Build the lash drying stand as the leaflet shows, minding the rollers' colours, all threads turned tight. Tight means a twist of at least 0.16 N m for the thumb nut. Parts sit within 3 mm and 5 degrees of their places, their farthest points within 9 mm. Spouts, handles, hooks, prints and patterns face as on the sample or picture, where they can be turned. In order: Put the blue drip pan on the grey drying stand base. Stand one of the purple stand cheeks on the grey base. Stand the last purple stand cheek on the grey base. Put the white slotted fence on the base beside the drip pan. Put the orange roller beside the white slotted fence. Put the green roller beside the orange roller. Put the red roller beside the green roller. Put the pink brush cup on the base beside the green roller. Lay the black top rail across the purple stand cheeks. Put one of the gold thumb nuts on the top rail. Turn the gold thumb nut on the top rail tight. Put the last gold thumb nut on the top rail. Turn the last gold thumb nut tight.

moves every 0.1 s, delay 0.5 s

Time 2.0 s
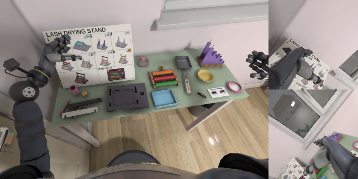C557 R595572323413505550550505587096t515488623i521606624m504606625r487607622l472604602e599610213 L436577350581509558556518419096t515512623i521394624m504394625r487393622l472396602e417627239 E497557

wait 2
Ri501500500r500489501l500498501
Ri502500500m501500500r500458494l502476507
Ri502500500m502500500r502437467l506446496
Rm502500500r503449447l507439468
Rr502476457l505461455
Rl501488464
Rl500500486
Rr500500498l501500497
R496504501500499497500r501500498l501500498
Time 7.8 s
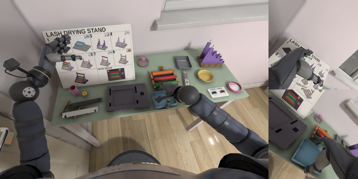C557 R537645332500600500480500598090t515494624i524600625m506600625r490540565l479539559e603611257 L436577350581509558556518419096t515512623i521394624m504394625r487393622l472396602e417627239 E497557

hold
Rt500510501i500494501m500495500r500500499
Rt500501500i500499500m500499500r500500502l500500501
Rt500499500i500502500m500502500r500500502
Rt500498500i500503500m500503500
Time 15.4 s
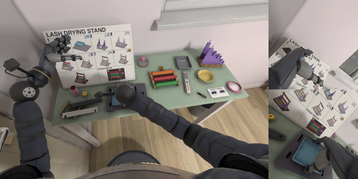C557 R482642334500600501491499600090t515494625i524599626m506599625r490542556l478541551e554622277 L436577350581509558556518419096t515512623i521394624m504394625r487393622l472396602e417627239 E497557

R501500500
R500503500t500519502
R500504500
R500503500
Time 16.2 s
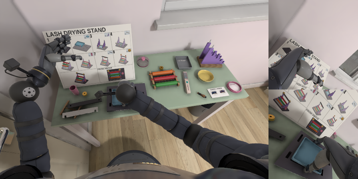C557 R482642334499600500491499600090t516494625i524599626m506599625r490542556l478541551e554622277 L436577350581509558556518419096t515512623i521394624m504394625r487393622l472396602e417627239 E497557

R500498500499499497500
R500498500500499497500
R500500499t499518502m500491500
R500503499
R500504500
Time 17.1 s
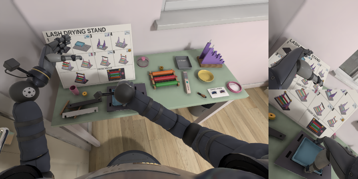C557 R482642333502600501490500599090t515494624i524599626m506599625r490542556l478541551e554621278 L436577350581509558556518419096t515512623i521394624m504394625r487393622l472396602e417627239 E497557

Rt500499500i500501500m500501500
R500498500t500498500i500502500m500502500
R500490500t500497499i500503500m500503500e500497506
R503482499500499500500t500497499i500503499m500504500
R517481494501496501500t500496499i500503499m500505500r500500503l500499504
R533484489503493502500r500499504l500499503
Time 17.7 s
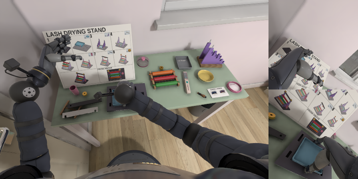C557 R482642333502600501490499599091t515494624i524600625m506600625r490542556l478541551e554621278 L436577350581509558556518419096t515512623i521394624m504394625r487393622l472396602e417627239 E497557

R546492485503491502500i500502500r500500505l501498506
R551500482503490502500r500500504l500500503
R548504476504488503500r500500503l500500503e570490469
R543506469505487503500r500500502l500500502e571482464
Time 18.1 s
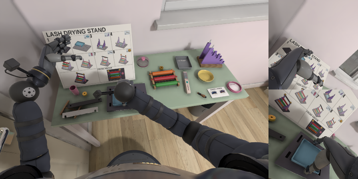C557 R482638333502600501489499599096t515490624i524603625m506603625r490542556l478541551e554620280 L436577350581509558556518419096t515512623i521394624m504394625r487393622l472396602e417627239 E497557

R535509462505487503500r500500502
R525512455505486503500
R515513450505486503500r500499501l501500501
R508514448504486503500r500499501
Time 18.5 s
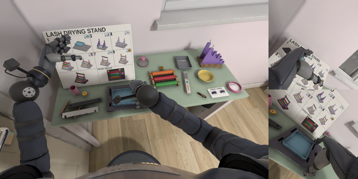C557 R500634327499600506477494597096t514487623i524606624m506606625r490542562l478540556e575620272 L436577350581509558556518419096t515512623i521394624m504394625r487393622l472396602e417627239 E497557

R505514448504487503500l501500501
R505514448504487503500r500499501
R505515448504487503500
R504515448505487504500e519469473
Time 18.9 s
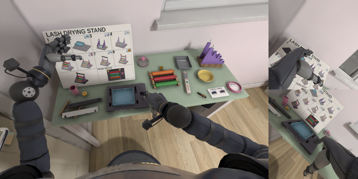C557 R515637311492599513458485589096t514487623i524606624m506606625r490542564l478540558e604611254 L436577350581509558556518419096t515512623i521394624m504394625r487393622l472396602e417627239 E497557

R504515448505486504500e515471476
R504514451504487503500
R504511461503490502500
R503507472503493501500
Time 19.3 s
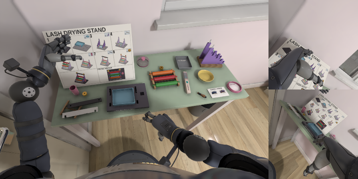C557 R518643288485597517441477578096t514487623i524606624m506606625r490541565l479540559e618598237 L436577350581509558556518419096t515512623i521394624m504394625r487393622l472396602e417627239 E497557

R501504486501496501500
hold
R501500501500500500500
R501500501
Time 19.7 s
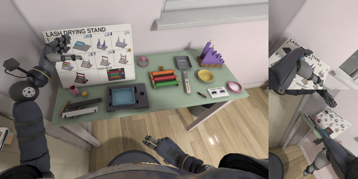C557 R520649266476595520429469563096t514487623i524606624m506606625r490540566l479540559e624586225 L436577350581509558556518419096t515512623i521394624m504394625r487393622l472396602e417627239 E497557

hold
hold
B500500496
B500500489
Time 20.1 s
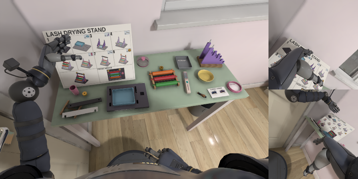C557 R520651258473594520425466557096t515487623i524606624m506606625r490540566l479540559e625583221 L436577350581509558556518419096t515512623i521394624m504394625r487393622l472396602e417627239 E497557

B500500481
B500500473
L501500500 B500500465
B500500458
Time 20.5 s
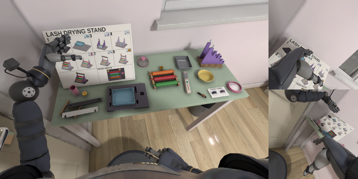C557 R521651258473594520425466557096t515487623i524606624m506606625r490540566l479540559e625583221 L436577350581509558556518419096t515512623i521394624m504394625r487393622l472396602e417627239 E497557

B500500452
B500500447
L501499500 B500500441
B500500435
